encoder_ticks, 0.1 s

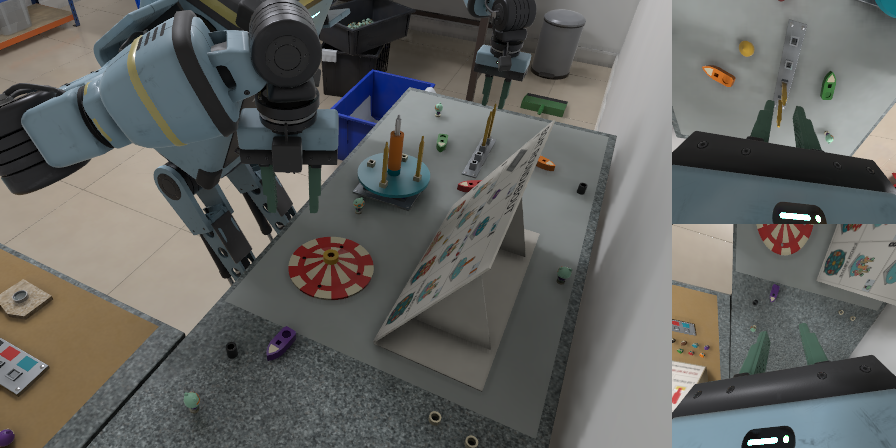R joints 147 75 -99 110 -73 110 -81, 399 -416 1130, -1 0 -100, 89 46 -1, 42. L joints 128 56 -111 103 -85 79 -45, 497 319 946, 0 1 -100, -100 0 0, 28. Torso joints 435. Base. Camera 687 -847 1549, -35 66 -66, 88 47 0
3723,2900,920,3294,1220,3294,1129,42,3501,2682,781,3218,1085,2948,1538,28,435,0,0,2048

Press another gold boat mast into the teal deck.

3723,2900,920,3294,1219,3294,1128,42,3501,2680,781,3217,1084,2948,1539,28,435,0,0,2048
